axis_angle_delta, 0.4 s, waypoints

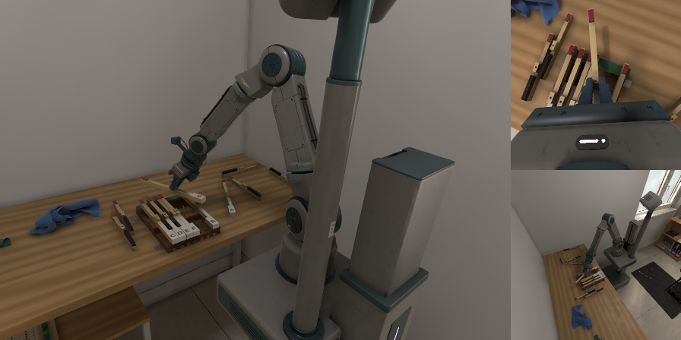R 572 137 119, 49 23 -84, 42 -91 -1, 11. Base. Camera -376 561 649, 70 -58 -41, -62 -78 5

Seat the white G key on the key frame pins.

position: -5.2 0.1 -0.5; rotation: -0.01 0.00 -1.00 20.5; gripper: 0.0
base: 0.0 0.0 0.0
